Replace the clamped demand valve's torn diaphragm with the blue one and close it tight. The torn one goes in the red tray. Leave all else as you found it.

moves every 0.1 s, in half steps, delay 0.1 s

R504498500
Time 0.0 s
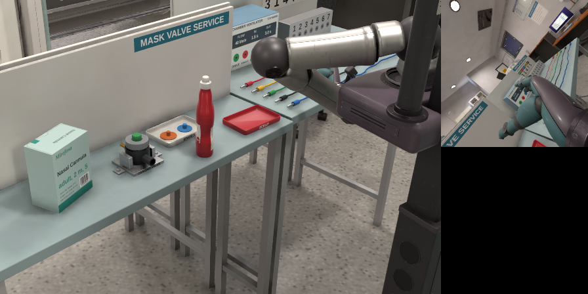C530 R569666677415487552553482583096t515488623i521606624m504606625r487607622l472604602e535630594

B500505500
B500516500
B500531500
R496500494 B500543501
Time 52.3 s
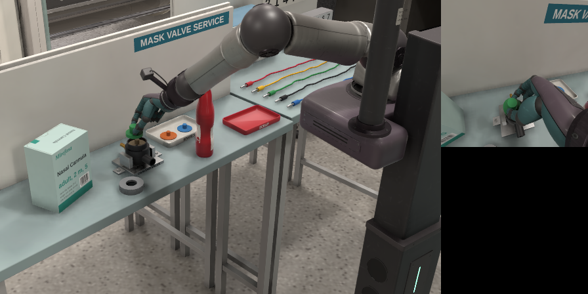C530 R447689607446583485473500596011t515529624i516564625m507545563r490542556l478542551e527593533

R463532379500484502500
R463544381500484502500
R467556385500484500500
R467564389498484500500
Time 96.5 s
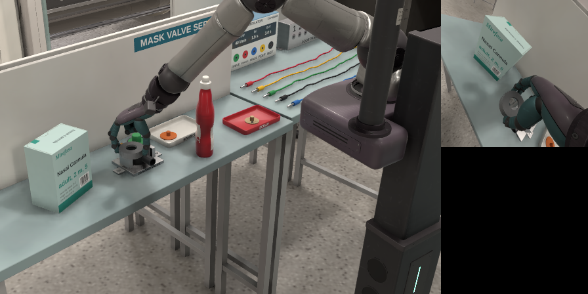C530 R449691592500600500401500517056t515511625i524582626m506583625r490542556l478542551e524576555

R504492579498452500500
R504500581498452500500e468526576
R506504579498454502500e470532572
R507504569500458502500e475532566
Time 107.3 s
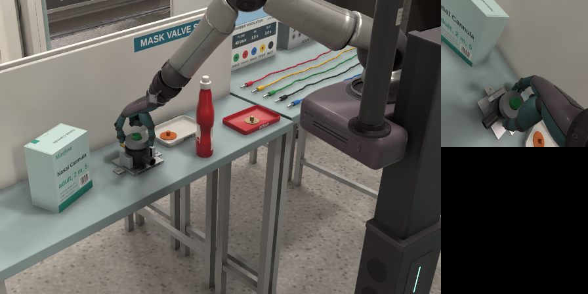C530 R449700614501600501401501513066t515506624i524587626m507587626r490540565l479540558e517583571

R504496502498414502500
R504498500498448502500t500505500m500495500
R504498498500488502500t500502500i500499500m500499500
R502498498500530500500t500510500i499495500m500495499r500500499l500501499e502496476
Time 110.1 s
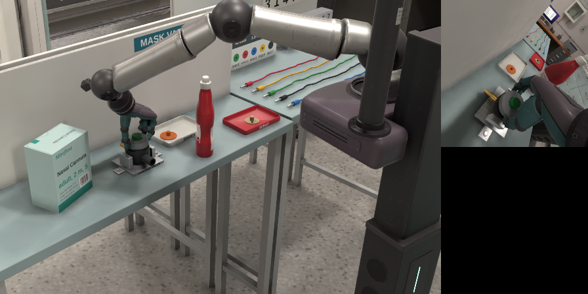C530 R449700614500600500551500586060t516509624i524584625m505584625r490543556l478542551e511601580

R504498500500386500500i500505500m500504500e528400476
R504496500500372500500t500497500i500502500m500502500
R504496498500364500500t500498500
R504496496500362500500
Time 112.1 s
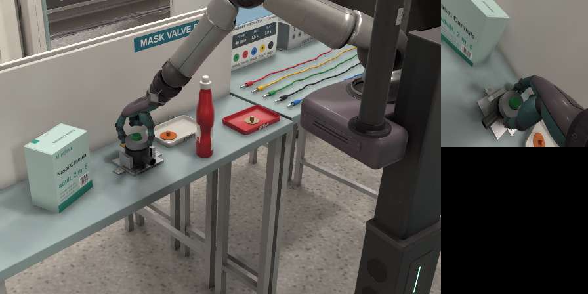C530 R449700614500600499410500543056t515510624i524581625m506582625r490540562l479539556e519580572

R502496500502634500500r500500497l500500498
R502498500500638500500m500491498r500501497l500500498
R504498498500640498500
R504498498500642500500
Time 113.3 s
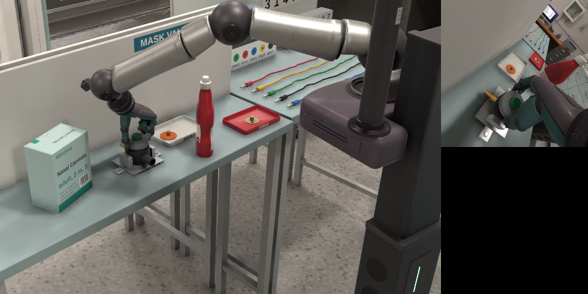C530 R449700614500600500556500583059t514508624i524582626m506582625r490541557l478541552e511603578

R502498500500402502500t499495500i500503500m500504500
R502496498500380502500t500497500i500503500
R504496498500368500500t501500500i500503500m500502500r500500502l501500502
R504496498502362500500r500500504e533418493
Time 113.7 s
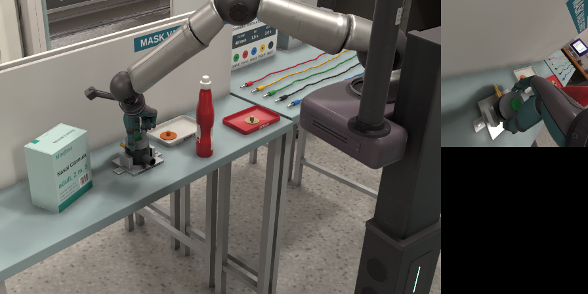C530 R448700615500600500498500600067t513504625i524586626m506586625r490541558l478540553e515587574

R504498498502360500500t501502500m500501500r500499503l501499505
R504498496500360500500r500500502
R506498496500360500500r500500502l500499504
R508498497498362500500r500500502l500500502
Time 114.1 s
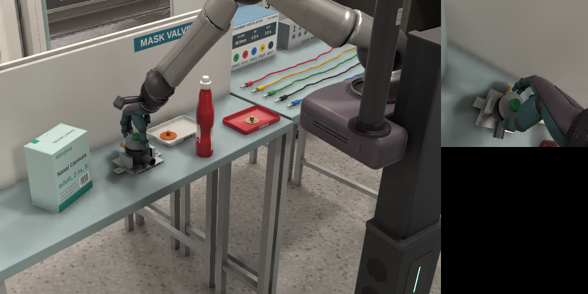C530 R448700615500600501426499568067t515505624i524587626m506587625r490541562l479539558e519579574

R510498497498364500500t500502500r500500502
R508498499498370500500r500500502
R506498502500382500500t500505500i500496500m500495500r500500503l501500501
R506498504500408502500
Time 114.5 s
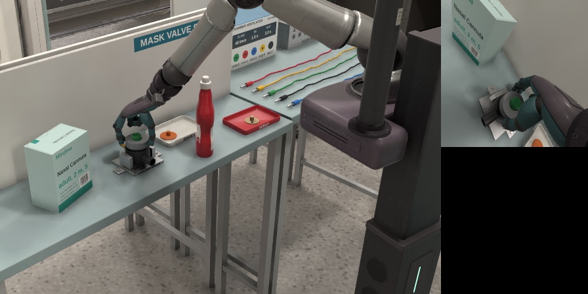C530 R449700614500600500400500499064t515507624i524586626m506586625r490540565l479539559e517583576

R506498502500442502500t500504500i500496500m500495500l500500501
R504498502500484502500t500499500i500496500m501500500
R502498500500526500500t500505500i500498500m500497500e500500480
R502498498500566500500t500514499i499494500m500493499r500500497l500500497
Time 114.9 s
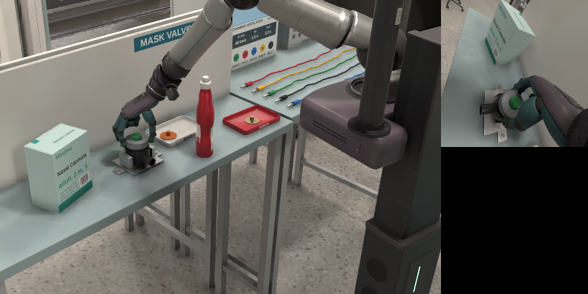C530 R449700614500600500402500481060t515509625i524584626m506584626r490540566l478539560e517584579

R502498500500596500500t501522497i499490499m500489498l501500497
R502498500500614500500t502522497r500500497
R502498500500624500500t503523497i499489499m500488498r500500497l501501497
R502498500502628502500t503523497
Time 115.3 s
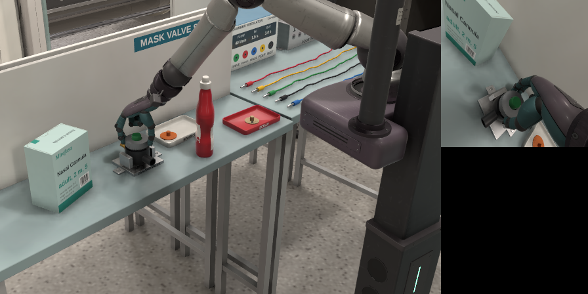C530 R449701614500600499408501539057t514510624i524582625m506582625r490540562l479539557e519580573

R502496502502632502500r500500497
R502496500502636500500r500500497l500500498
R502496500500638500500e479544514
R504498498498640500500i499492499m500491498r500501497l500500498
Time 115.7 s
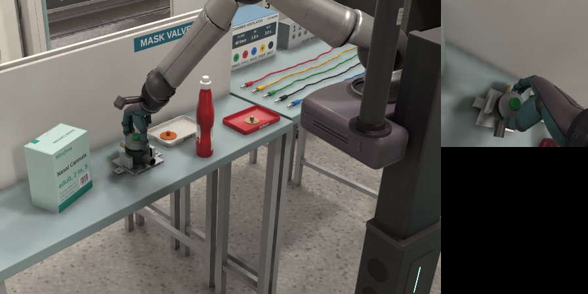C530 R449701615499600500460499592056t514509624i524581626m506581625r490540559l479540554e518581575

R504498498498640500500
R504498498500634500500
R502498498500624498500t505525497m500490498r499501499l500501499
R502496498500600498500
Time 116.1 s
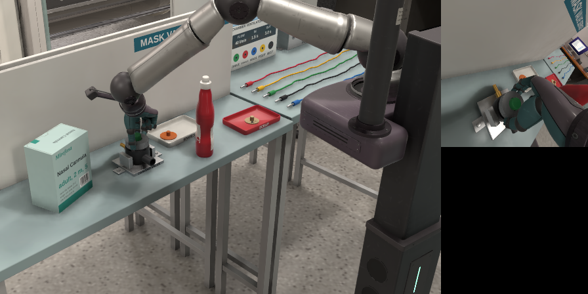C530 R449701615499600501535499594056t514510624i524581625m506581625r490541557l479540552e512596577

R502496498498574500500
R502496498500544500500i498490499r500501499l500501499
hold
R502498500500508500500
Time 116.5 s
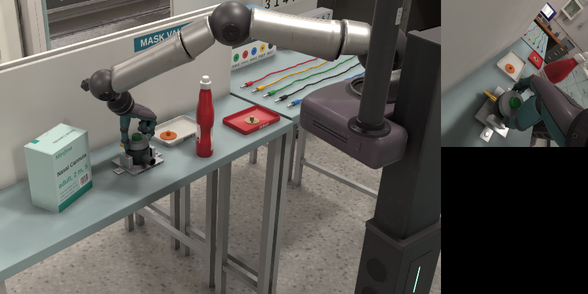C530 R449701614500600500563499577056t516511625i524582625m506582626r490542556l478542551e510606581

hold
hold
R502496500500486500500t502517498i499492499m500491498
R502496500500466500500t501506500i500497500m500497500
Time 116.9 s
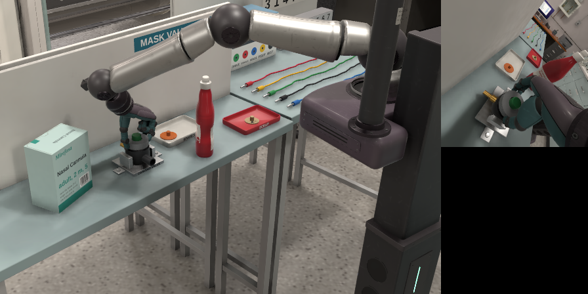C530 R449701614500600500563500578057t516511625i523582625m506582626r490543556l478542551e510606581

R502496500500434502500t500499500i500501500m500501500
R502498502500408502500t500497500i500503500m500503500e520410475
R502498500500384500500t500496500i500504500m500504500
R504498498502372500500i500503500
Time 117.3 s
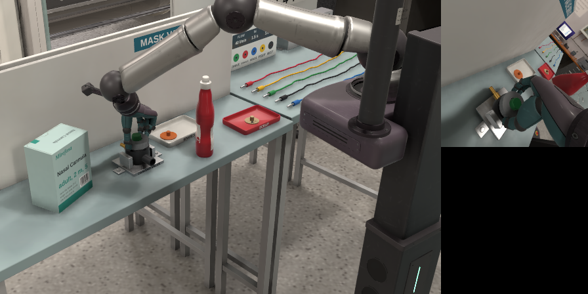C530 R448701615500600500522500597063t516507625i523585625m506585626r490543556l478542551e513593577

R504496498502364500500t499498500
R506496498500362500500m500502500r500500501
R506498496500362500500
R506500496500364500500
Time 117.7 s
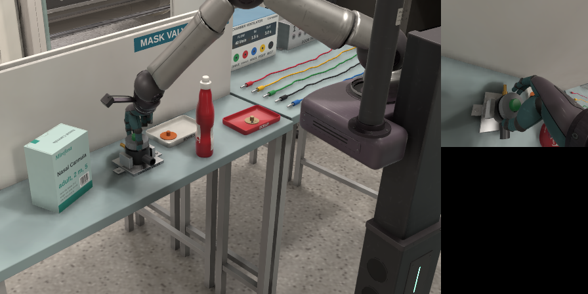C530 R448700615500600500447499585068t516504625i523587625m506588626r490543556l478542551e518580575

R508500495500366500500
R510500497500366498500t499501500e491520483
R510498497500370498500e486526519
R506496500498376500500t499503500i500497500m501496500r500498509l501497508e484528553
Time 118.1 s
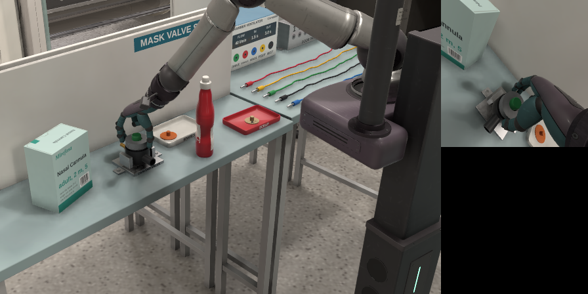C530 R448701614501600501403500524068t515505625i523587625m506588626r490543557l478542551e518581572

R506498502498398502500t500510500i500495500m501495500l501497509
R506498502498422502500t500504500m501495500
R504498502500464502500t500499500i500495500m500495500
R502498502500504500500t499504500i500497500m500497499
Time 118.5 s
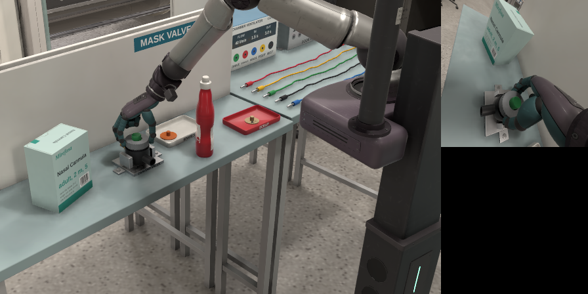C530 R449700614500600500403500476060t516508625i523583625m507583626r490541566l479539560e516584580

R502498500500550500500t500514499i500494500m500494499r500500498l500500498
R504498500500584500500t501523497i499491499m500491498r500500497l501500497
R504498500500610500500t502523497i499490499m499490498
R502498500500622500500t502524497i499488499m499488498r500500497l501501497
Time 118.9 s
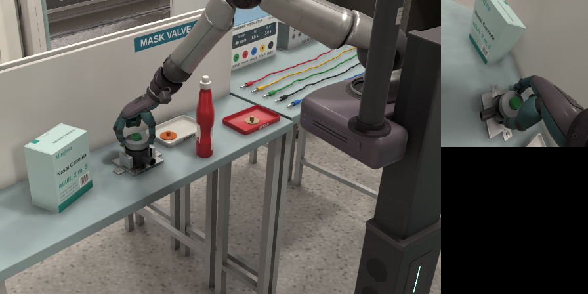C530 R449701614500600500401500514057t515510624i524582625m506582625r490541563l479539557e518582574

R502498502502632502500t502523497r500500497
R502498502502636502500l500500498
R502498500502640500500m500490498r500500497l500500498e492514519
R504498500500640500500
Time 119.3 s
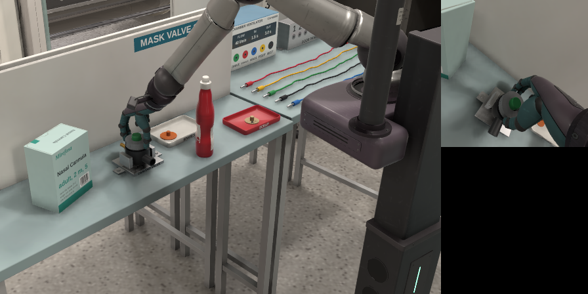C530 R448701615499600500438499578056t514509624i524580626m506580625r490540560l479539554e519579574

R504498498500640498500i499491499m500491498r500501497l500501498
R504498498500640498500
R504498498498636500500
R504498498498628500500t505524497r500501498l500501498
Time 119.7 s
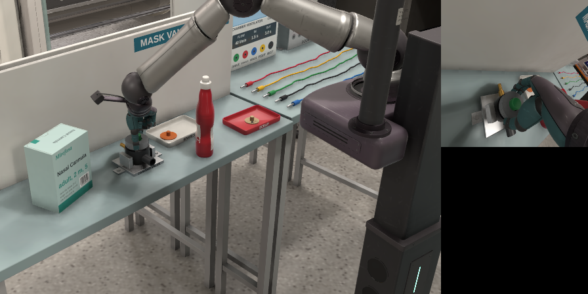C530 R449701615500600501513500599056t513509624i524580626m506581625r490541557l479540552e514591575

R504498496500608500500
R504498496500582498500t505523497i499491499m500491498
R502498498500542500500t501510500i499496500m500496500r500500501l500500501
R502498498500500500500t498499500i500499500m500500501
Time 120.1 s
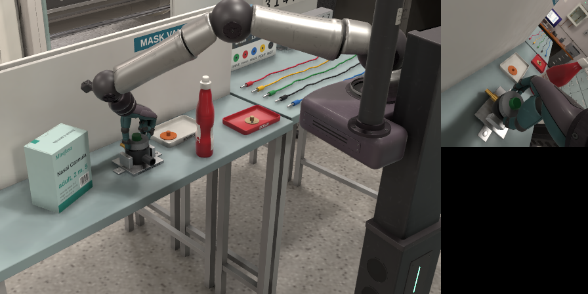C530 R449701614500600501560499580057t515510624i524581626m506582626r490542556l478541551e511605579

R502498500500456500500t498497500i500502500m500502500e509456489
R502498500500420500500t499495500i500504500m500504500
R502498500500392500500m500504499
R504496498500374500500i500503500m500503500l500499501
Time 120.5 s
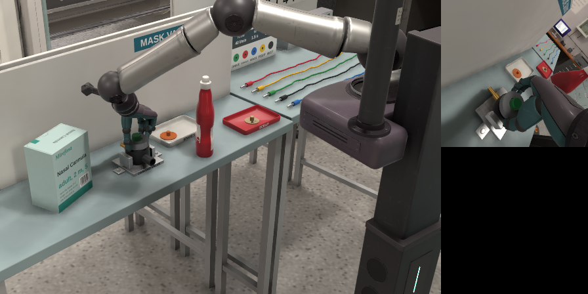C530 R448701615500600500528500596065t513505624i524585626m506586626r490542557l478541552e513594577

R504496498500366500500t501501500i500502500r500499502l501498503
R504496496500362500500m500501500r500498506l500500503e532422497
R504498496500360500500r500499506l500500503
R504498496500360500500l500500502
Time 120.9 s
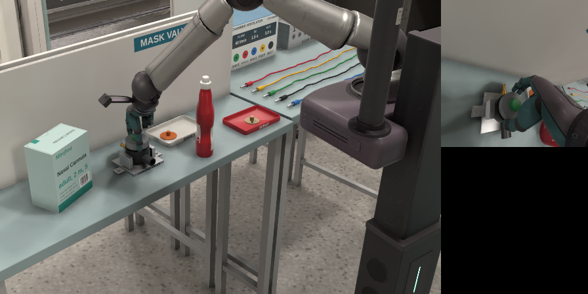C530 R448701615500600501452499588067t515505624i524587626m506587626r490540562l478540555e518581575

R508500497498360500500r500500502e504494476
R508498497498360500500r500500502l500500502e493516485
R508498499498366500500t500502500e487526515
R506496500500372502500i500499500m500498500r500500502l501499503e484530545
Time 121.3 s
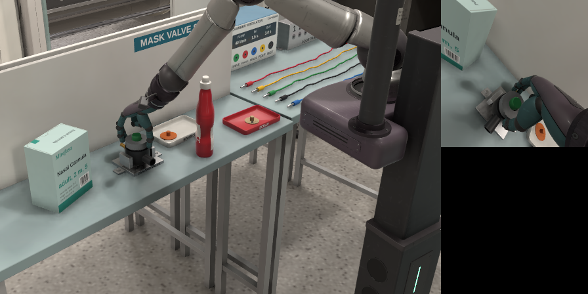C530 R448701614501600500404501527066t515506624i524587626m506587626r490540565l478540558e518581573

R506496502500394502500t500505500i500496500m500495500
R506498504500418502500
R504498502500448500500t500504500i500496500m500495500
Rt500499500i500496500m501500500
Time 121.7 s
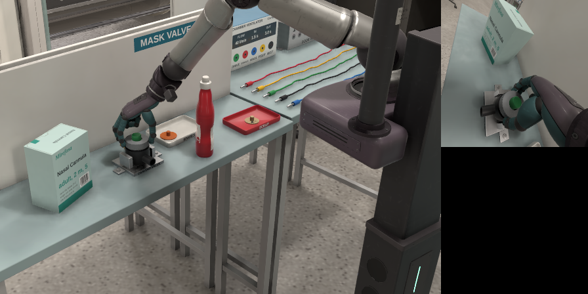C530 R449701614500600500403500475060t515509624i524584626m506584626r490540566l479539560e516584581

Rt500505500i500498500m500497499
Rt501514499i499495499m500493498r500500497l500500498
Rt501523497i499491499m500489498
Ri499490499l501500497
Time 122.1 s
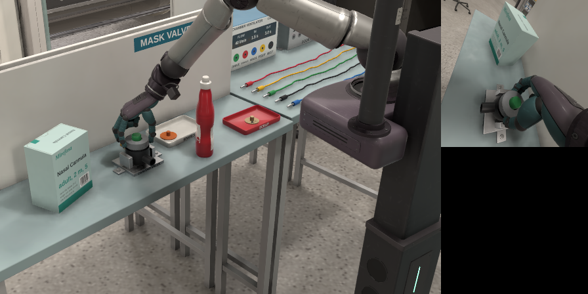C530 R449701614500600500404500471057t515511624i523583625m506583625r491540564l479539558e516585582

R502498500500502502500t502528495i499486499m500486497r500500497l501501497
R502498500500512502500t503542488i498478497m500478494
R502498500500524502500t503544488r500500497l500500498
R502498500500540500500t504546485i498475495m500475493r499500497l500500498
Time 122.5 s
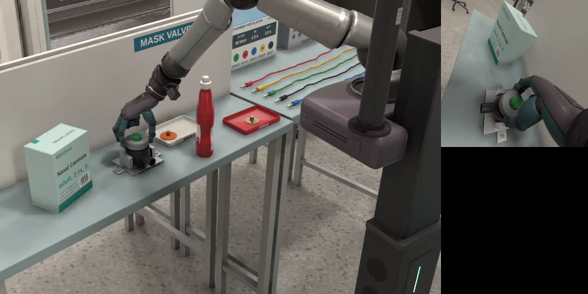C530 R449701614500600500403500476055t515512624i524582625m506582625r491540561l479540555e516584581

R502498500500552500500l500500498
R502498500500560500500r500501497l500501498
R502498500500564500500
R502498500500564500500e505492458
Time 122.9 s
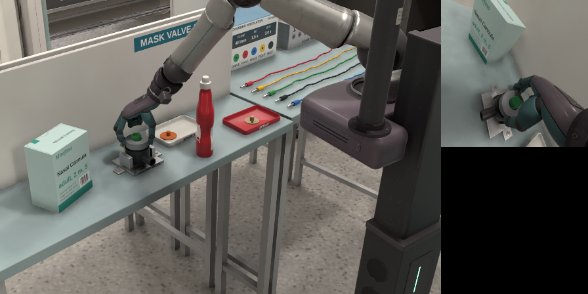C530 R449701614500600500400500508055t515511624i525581625m507582625r490541558l479540552e518582576

R502498500500564500500i497477496r499501499l500501499
R502496500502564500500
R502496500502564500500
R502498500502562502500t505547485r500501499l500501499
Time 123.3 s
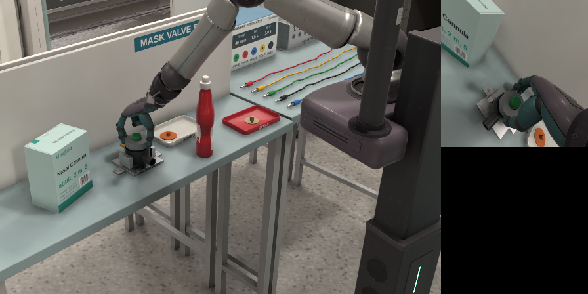C530 R449701614500600500410500543055t515511624i525581625m507581625r490541557l478541552e519580572

R502498500500562502500
R502498500500564500500
R502496500500564500500
R502496500500564500500
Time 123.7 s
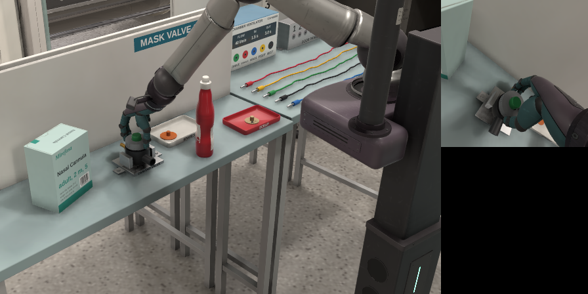C530 R449701614500600500431500573055t515511624i525581625m507581625r490542556l478542551e519579574

R502498500500564500500
R502498500500564500500
R502496500500562500500
R502496500502562500500
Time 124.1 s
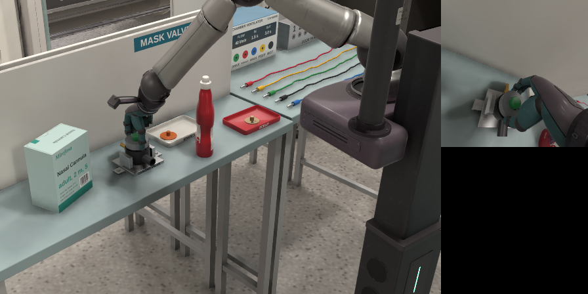C530 R449701614500600500462500593055t514511624i525581625m507581625r490542556l478542551e518581574

R502498500502564500500t507547485m499476493r500501500
R502496500500564500500
R504498500500564500500
R504496500500564500500
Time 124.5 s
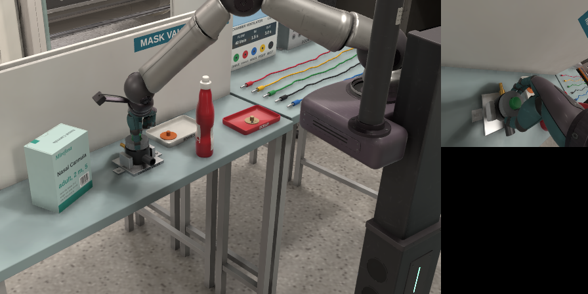C530 R449701614500600500497500600055t512511624i525581625m507582625r490543556l478542551e515587574

R504496500500560500500t511547485
R504498500500548500500
R506496500500536500500
R506496498500530500500t515547485
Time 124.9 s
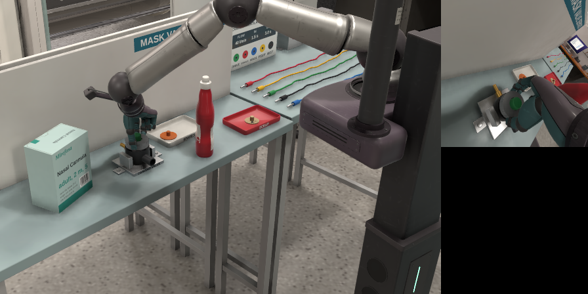C530 R448701614500600500525500597054t509512624i526580625m508582625r490543556l478542551e513593575

R504498500500498500500
Rt517547484m497475492
hold
Rt516548484i495477495
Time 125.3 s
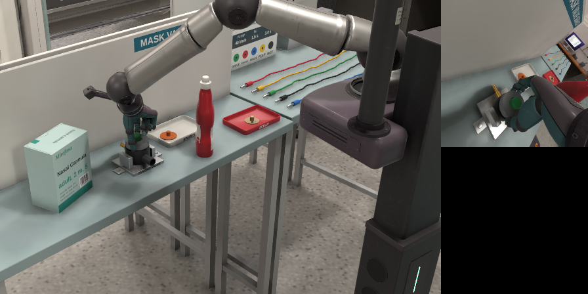C530 R449701614500600500523500597055t512512624i526580625m507582625r490543556l478542551e513593574

hold
Rt514542488i496480496m498479494
Rt506518498i499492499m499491498
Rt500499500i501501500m501501500
Rt500497500i501503500m501503500
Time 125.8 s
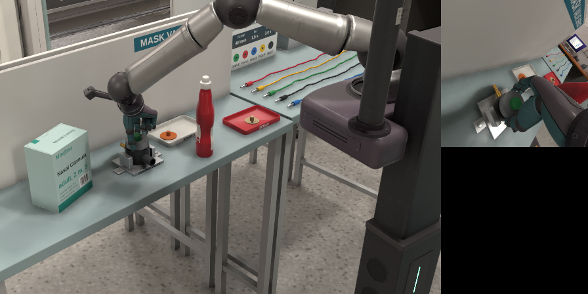C530 R448701614500600500522500597056t512510624i525581625m506582625r490543556l478542551e513593575

Rt501496500i500505500m500505500
Rt503487499i499514500m500514500r500499502l501498502
R502498498t503486499r500498506l500499503
Rt502492500i499507500m500506500r500499505l501498506
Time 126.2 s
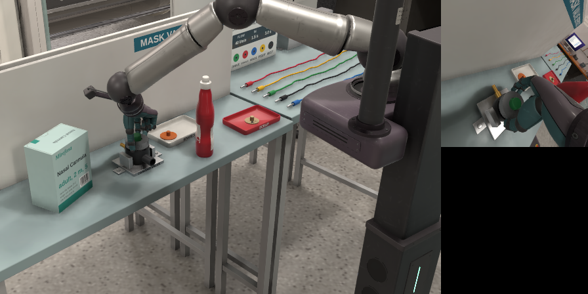C530 R449701615500600500524500597076t513501624i525591626m507592626r490542557l478541552e513593575

Rt501500501i499501500r500499503l500499504
Rr500500502
Rt501498500i499504500m500504500r500500502l500500502
R502494500t501490499i500510499m500511500r500500502
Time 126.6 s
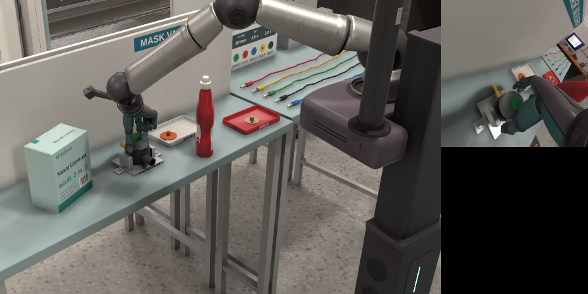C530 R449701614500600500524500597083t514498625i524595626m507595626r490541562l478540557e513593575

R504488500i500509499r500500502
R504476500i500505499r500500502l500500501
R504462498
R506450498502500504500r500499501
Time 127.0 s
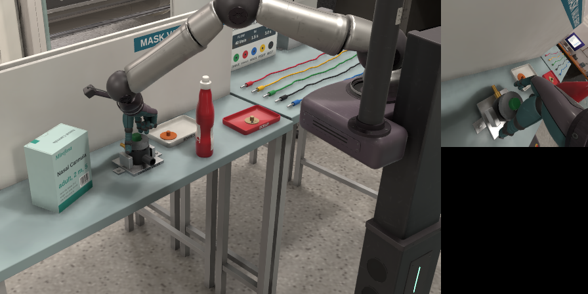C530 R449699614500600500524500597096t515488623i524605624m507606626r490541565l478540558e514591574

R512444497502500506500r500499501l501500501
R527444494505500516500
R541446491506500527500l501499501
R555450486509500537500
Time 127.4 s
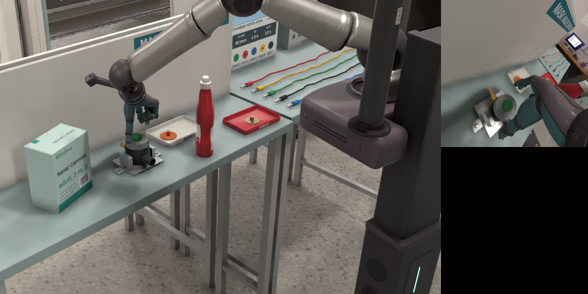C530 R450690614494600502524500597096t515487623i524605624m507606626r490540566l479540559e518581571

R563454485511500543500
R568456483511500545500
R568458483511500545500
R563462485507500541500
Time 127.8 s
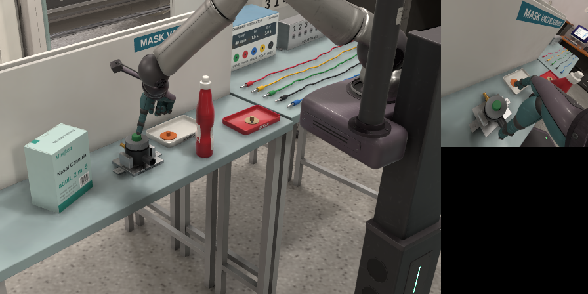C530 R459682612470595508524500597096t515487623i524605624m507606626r490540566l479539560e528568557

R555468486507502535500
R541476491504502524500
R524484496503502514500e522508444
R512492499501500508500e511508467
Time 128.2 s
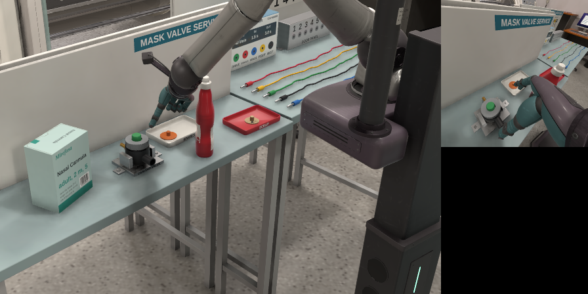C530 R467677610453588511524501597096t515487623i524605624m507606626r490540566l479539560e535566545

hold
hold
hold
R504498500
